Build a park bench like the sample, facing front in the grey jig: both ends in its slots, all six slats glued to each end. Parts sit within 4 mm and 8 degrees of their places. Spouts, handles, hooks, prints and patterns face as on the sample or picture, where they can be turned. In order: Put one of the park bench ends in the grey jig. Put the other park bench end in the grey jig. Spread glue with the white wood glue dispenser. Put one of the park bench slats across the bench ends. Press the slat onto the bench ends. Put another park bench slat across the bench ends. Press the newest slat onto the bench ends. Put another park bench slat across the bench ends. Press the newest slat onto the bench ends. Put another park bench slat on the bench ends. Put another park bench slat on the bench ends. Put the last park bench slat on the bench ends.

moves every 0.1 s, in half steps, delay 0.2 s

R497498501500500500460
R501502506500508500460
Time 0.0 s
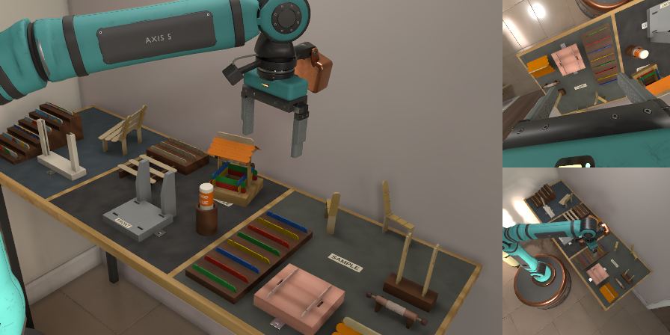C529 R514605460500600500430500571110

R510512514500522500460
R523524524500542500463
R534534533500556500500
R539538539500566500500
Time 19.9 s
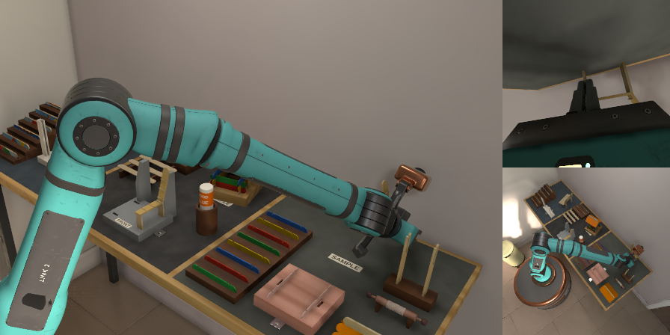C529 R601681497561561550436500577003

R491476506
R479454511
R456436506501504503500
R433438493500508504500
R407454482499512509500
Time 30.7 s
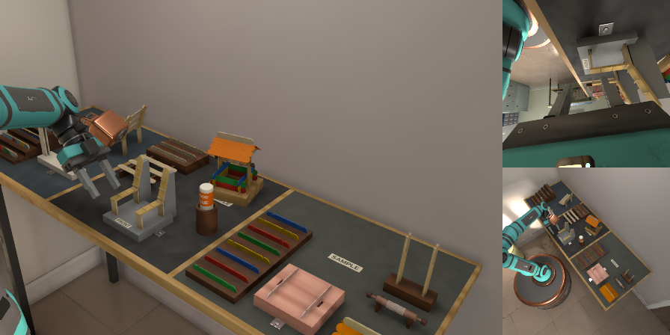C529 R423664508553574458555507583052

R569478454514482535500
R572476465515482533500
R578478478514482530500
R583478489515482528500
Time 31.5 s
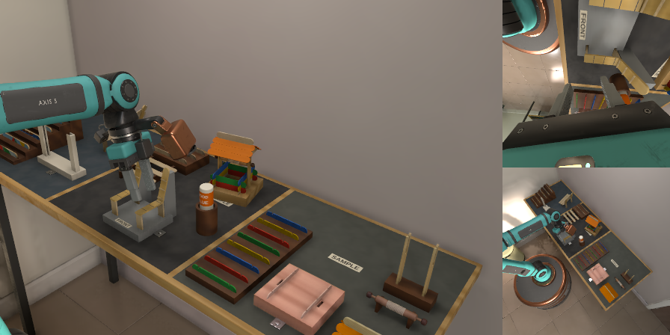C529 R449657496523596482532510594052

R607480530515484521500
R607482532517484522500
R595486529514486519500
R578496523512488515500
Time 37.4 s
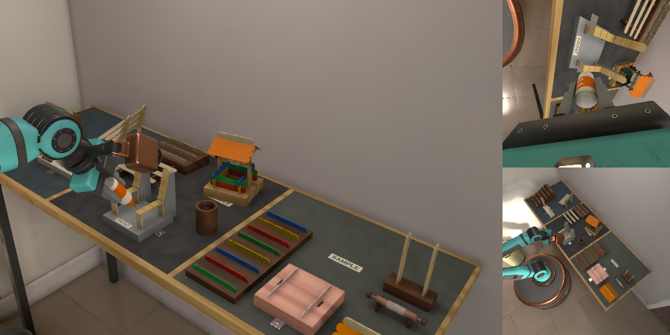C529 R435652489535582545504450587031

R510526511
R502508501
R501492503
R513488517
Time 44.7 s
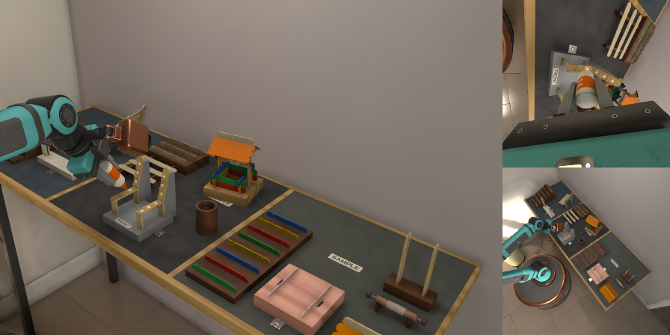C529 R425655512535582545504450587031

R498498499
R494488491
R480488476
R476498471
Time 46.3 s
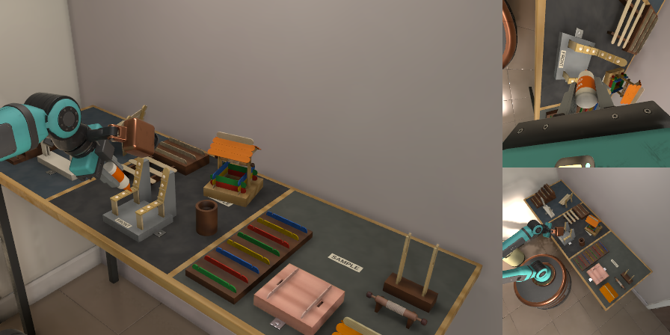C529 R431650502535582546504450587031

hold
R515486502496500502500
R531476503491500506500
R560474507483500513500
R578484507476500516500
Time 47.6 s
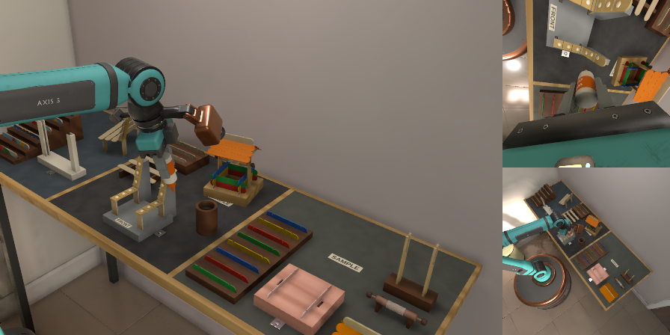C529 R462646504517597519512479597031

R573524504479500515500
R549550500485500509500
R524566499
R508572498
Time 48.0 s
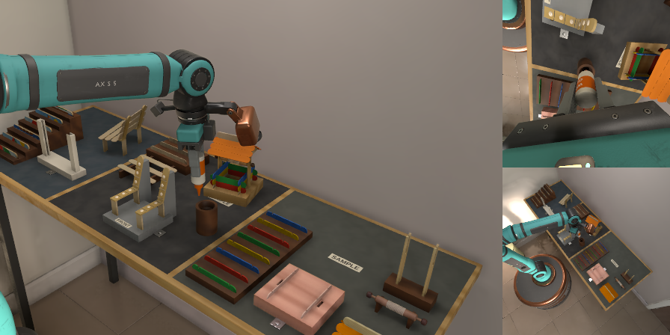C529 R478647506505600503513496599031

R500568500500500500500
R498562499
R498548499
R498532499
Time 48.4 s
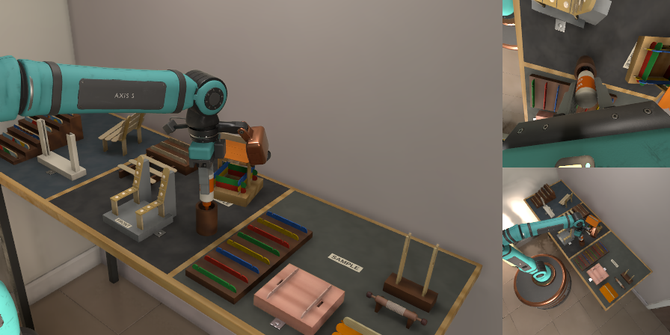C529 R481660506504600499513500599031

R500518500
R498506499
hold
R498500499500500500521
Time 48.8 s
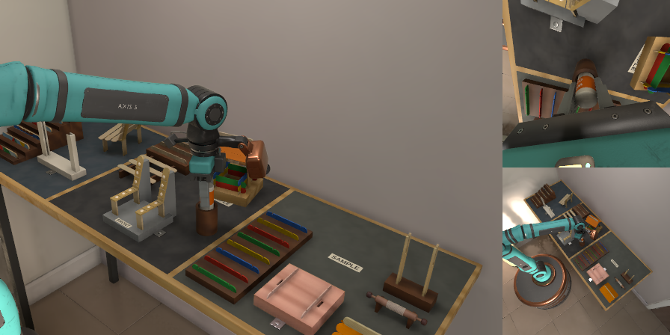C529 R481667506503600499513500599031

hold
hold
hold
R498496499
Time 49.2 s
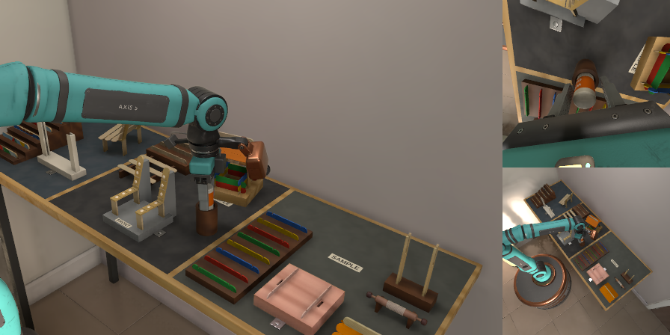C529 R481667506503600499513500599052

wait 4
R497498498
hold
hold
hold
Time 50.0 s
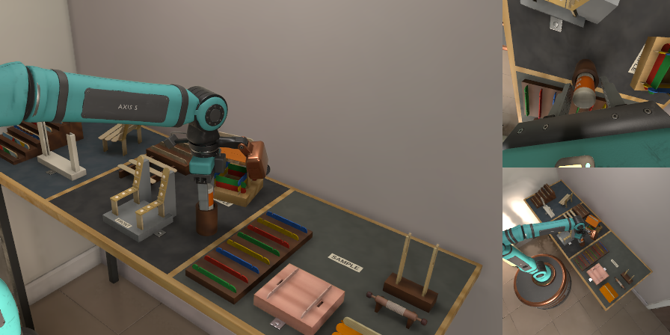C529 R481667506503600499513500599052

R498472499
R498446499
R498418499
R495410504501502498500
R476420530500508500500
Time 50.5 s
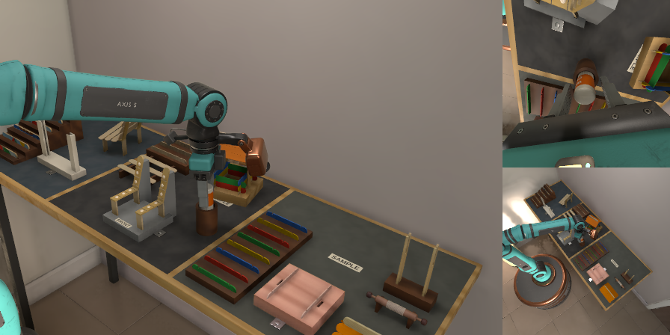C529 R481663506503600499513500599052

R454440558500514500476
R435474584501518503500
R427500593502520501500
R424516598502522501500
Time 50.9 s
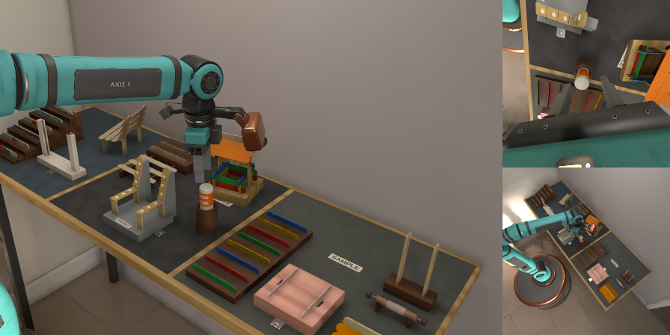C529 R478649510504600499517500599052

R422520597502522501500
R422522597502522504500
R422522597502522504500
R423524600502522504500
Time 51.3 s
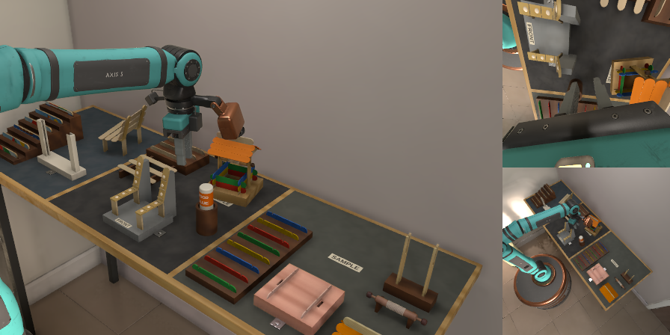C529 R465651527503600499529500596028

R423524600502522501500
R424524598502522501500
R424524598501522503500
R424524598502522504500
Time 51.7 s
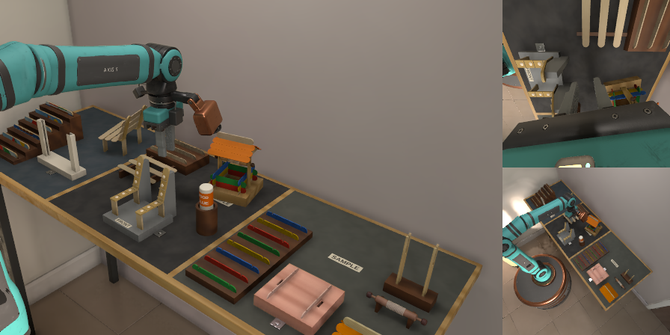C529 R451655544502600499542500591028

R425528597502522504500
R428542592502520501500
R437554581502518501500
R456566555501512503500
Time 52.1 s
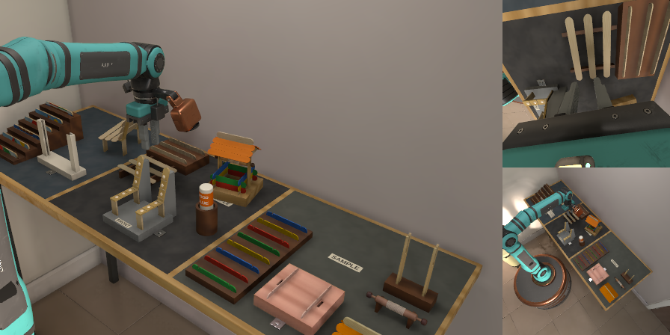C529 R437659562501600499554500584028

R477564528
R493544507502502501500
R498520499
hold
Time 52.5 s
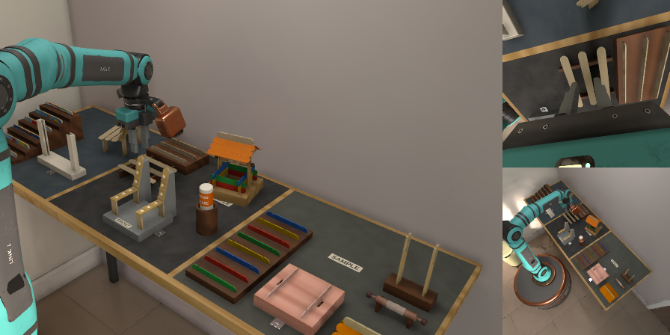C529 R428670573500600499561501579028

hold
hold
hold
hold
hold
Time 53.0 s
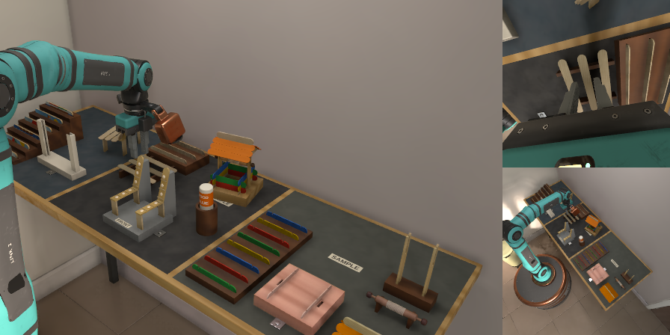C529 R428673573500600500561500579028

hold
R502498497
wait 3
R507514493
R512532489500502500500
R512544489
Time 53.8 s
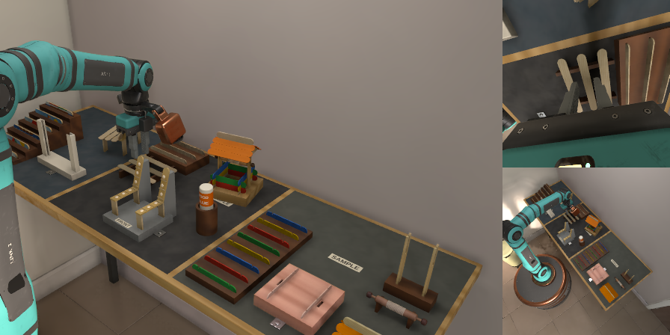C529 R429673573500600500561500579028

R507542493
R502528494
hold
R499500497
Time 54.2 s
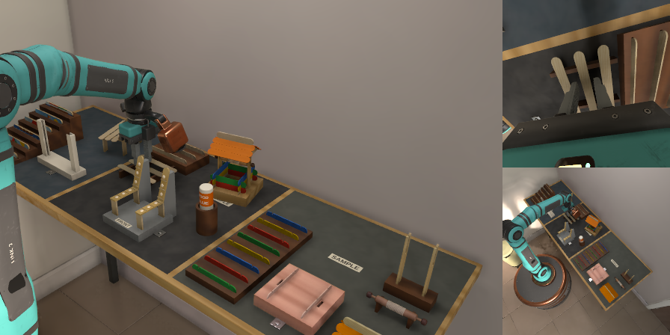C529 R430679572500600500562500579028

hold
R501498498500500500472
hold
hold
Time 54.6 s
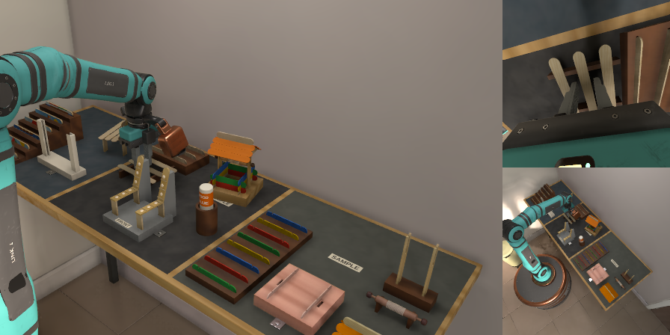C529 R430681572500600500562500579028

hold
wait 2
R499472497
R500444496
R501412484503500499500
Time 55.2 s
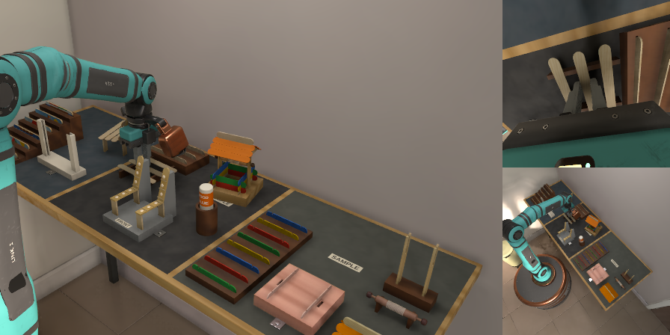C529 R430681572500600500562500579017

R502396466
R506396442504500498500
R509404423505500496500
R509420407506500494500
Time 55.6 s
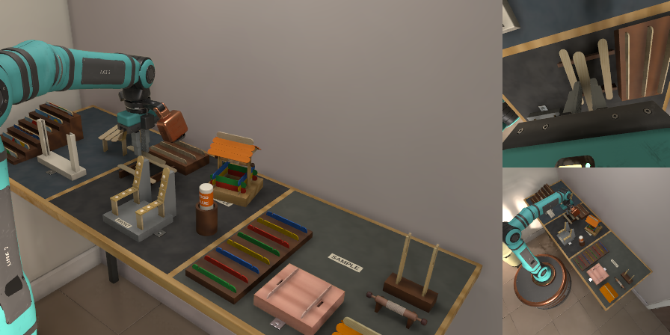C529 R431667568501600501562499579017

R509430397506500494500
R509440392507500493500
R511446389507498493500
R512458384507498493500
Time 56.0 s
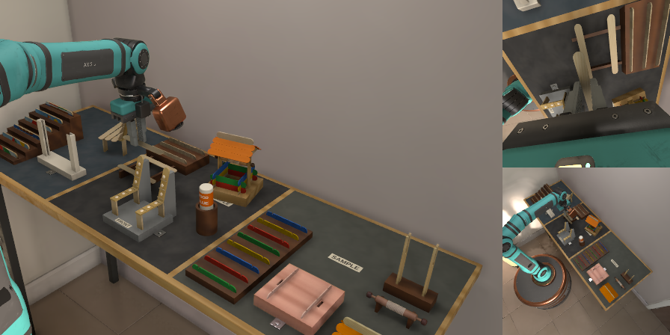C529 R433653552504600505562494578017

R513472383509500494500
R512500384509500494500
R510528390507500493500
R508564413504500493500
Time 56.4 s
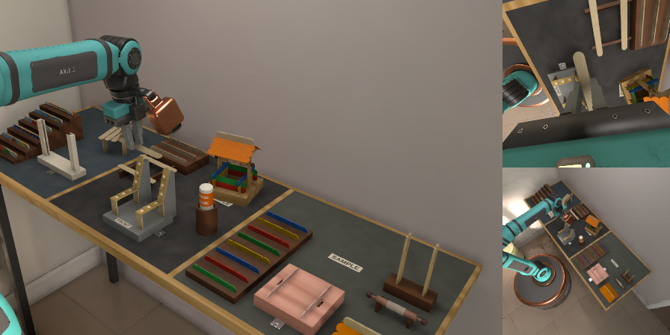C529 R435646532507599510561488578017

R506588438503500495500
R502592466
R501576484
R499544494
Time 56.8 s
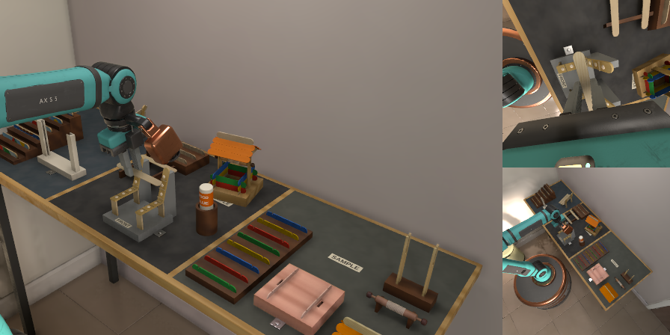C529 R437658518510599514560483578017

hold
hold
hold
hold
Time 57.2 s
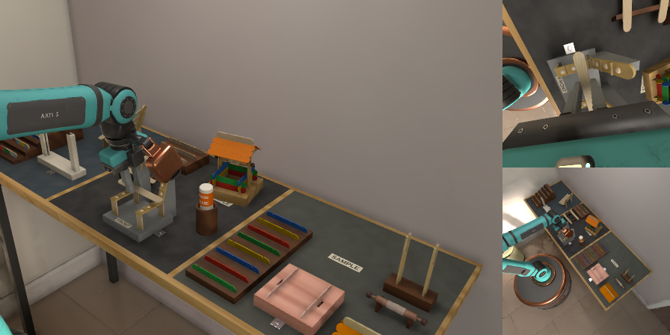C529 R437666517511599513560483578017

hold
R497498498
R496498500
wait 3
R503514502
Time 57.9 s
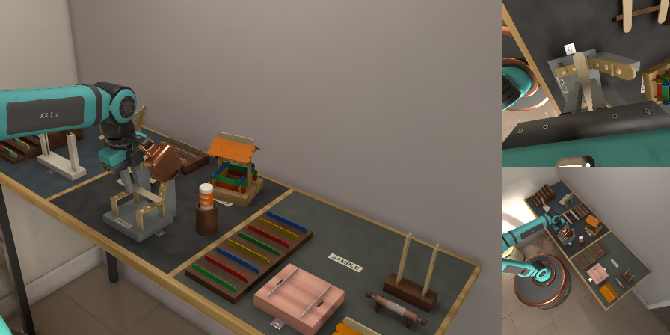C529 R436666517511599513560483578017

R506526506
R506528506
R502518504
R500508500
R498502499500500500510
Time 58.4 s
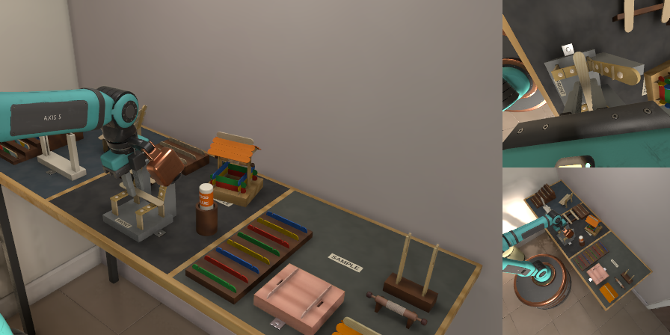C529 R437669518511599513560483578017

R498498499500500500506
R498498499
hold
hold
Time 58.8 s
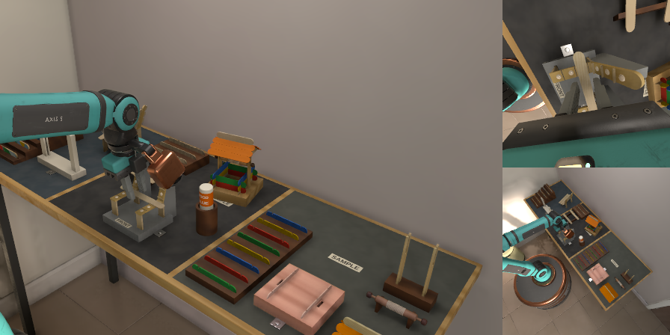C529 R437670518511599513560483578023

R499494497
R500492496
R502492485
R507496474
R508500469
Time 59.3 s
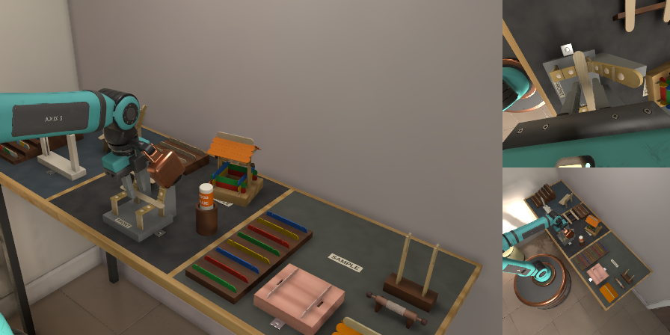C529 R438670518511599513560483578023

R506502475
R503504488
R502506494
hold
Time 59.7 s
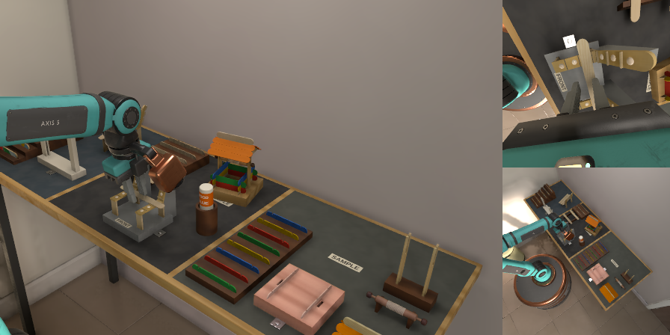C529 R439670513510599514560483578023

hold
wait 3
R498474499
R496446500
R482414510
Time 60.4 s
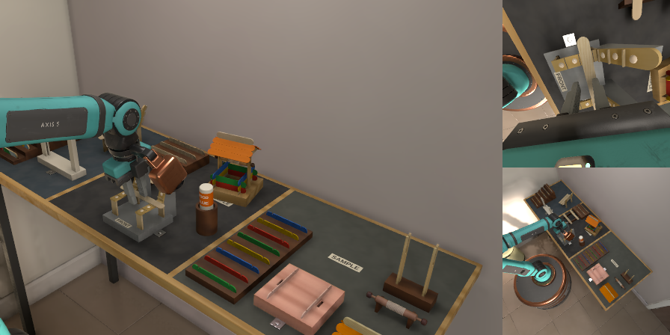C529 R439671513511599514560483578023

R462410526500500500505
R441442553
R430486577499500502500
R441520600498500503500
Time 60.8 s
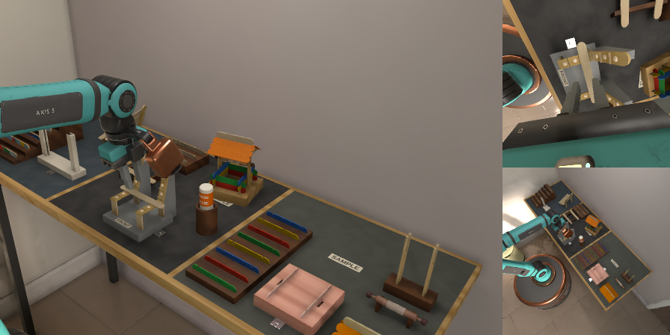C529 R437659515511599513560483578027

R462528616495500504500
R486528624493500507500
R501526626493500507500
R511522625493500507500
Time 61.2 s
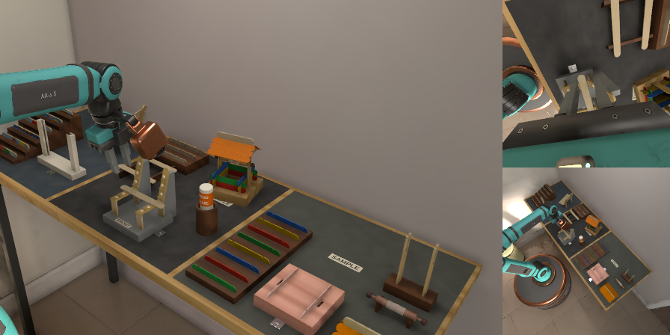C529 R427659530510599512561484578028

R519520623493500507500
R525516622493500507500
R530516621493500507500
R531516619493500507500
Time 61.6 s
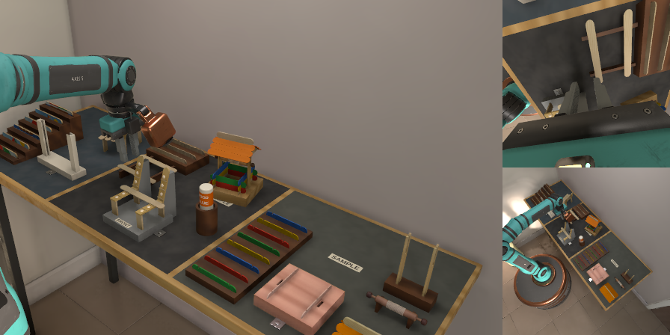C529 R428663553506600507561491579028

R530522614493500507500
R523534583
R514542549498500503500
R505532518
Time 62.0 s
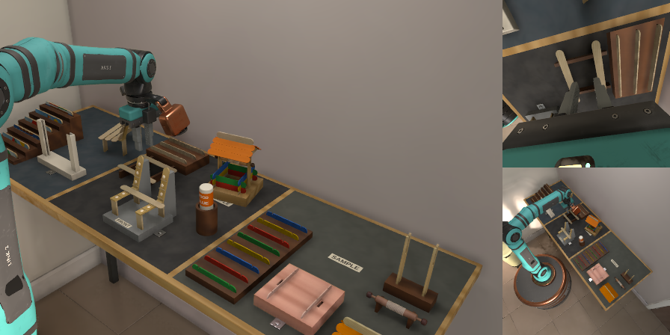C529 R433666574501600501561498579028

hold
hold
hold
hold
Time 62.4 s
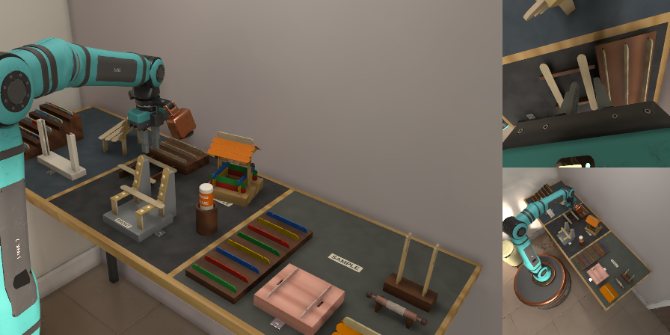C529 R435673581500600500561500579028

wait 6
R507516493
R512532489
R512546489
R507542493
R500528496
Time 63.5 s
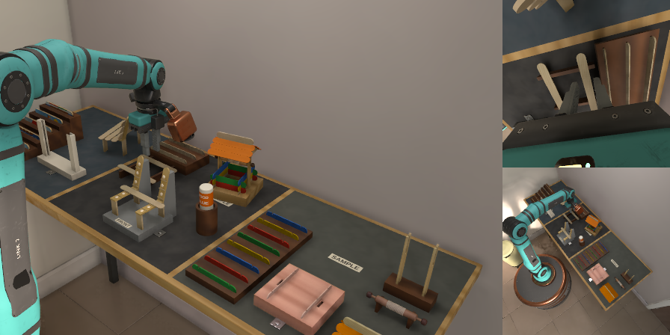C529 R435675580500600500561500579028

hold
hold
hold
R501496498500500500472
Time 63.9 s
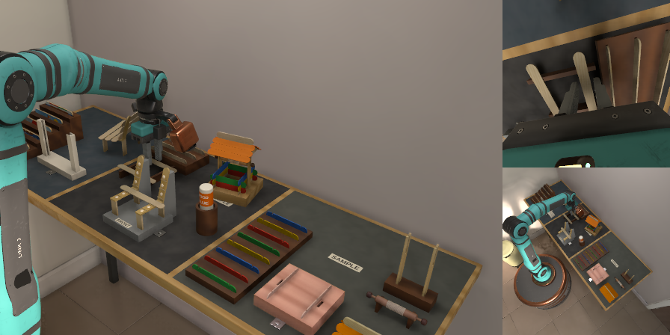C529 R436681580500600500561500579028

hold
hold
R499498497
hold
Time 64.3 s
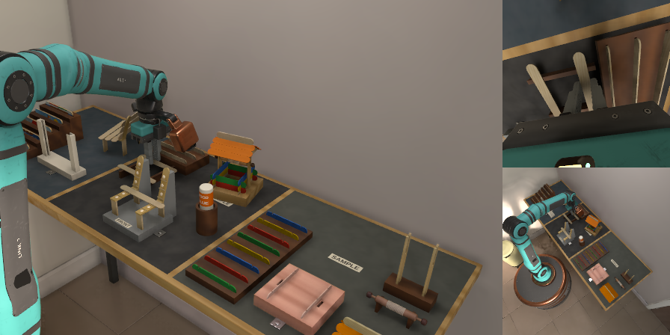C529 R436681580500600500561500579017

hold
R499472497
R500444496
R500412481501500498500
R497398463
R496398439504500498500
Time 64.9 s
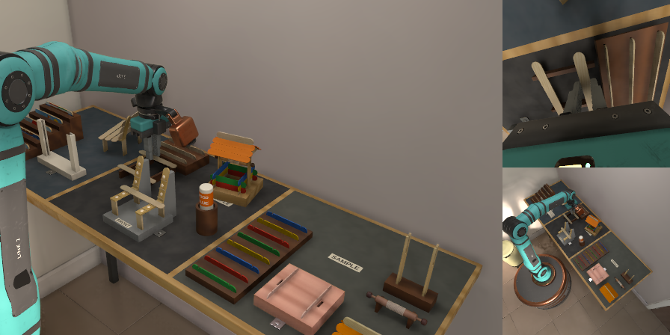C529 R436676579500600500561500579017

R496408417505500496500
R495426400506500494500
R494438390506500494500
R493446387506500494500
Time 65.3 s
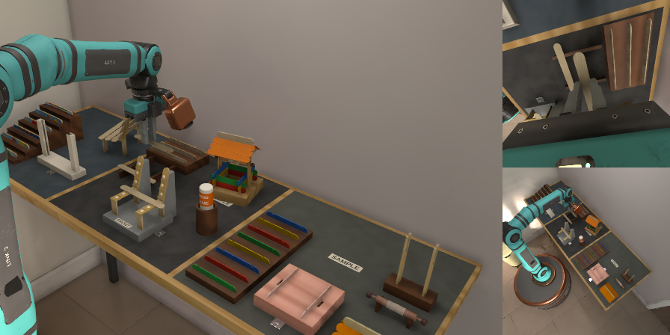C529 R436659569502600502561497579017

R494450385505500496500
R494454383506500494500
R495458381506500494500
R491468379508500495500
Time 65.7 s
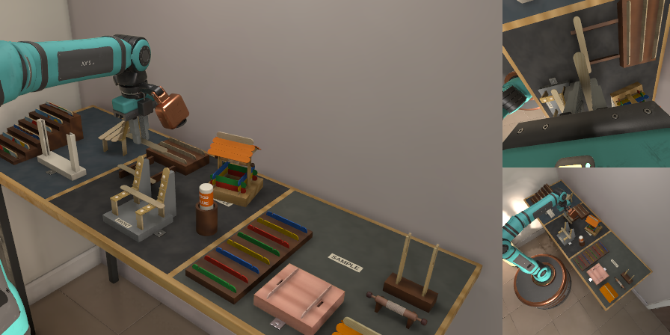C529 R435650549505600506561492579017

R491482379506500494500
R493508384506500494500
R495536392506500494500
R495570414505500496500
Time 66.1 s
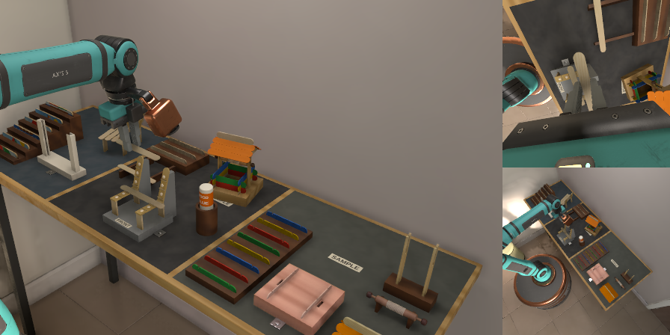C529 R434645528508599511561486578017

R495592437
R496592465
R497576482
R499544494
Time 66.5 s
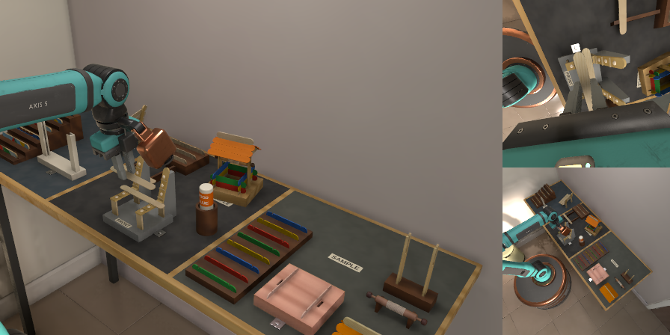C529 R433658513510599514560483578017

hold
hold
R498498499
hold
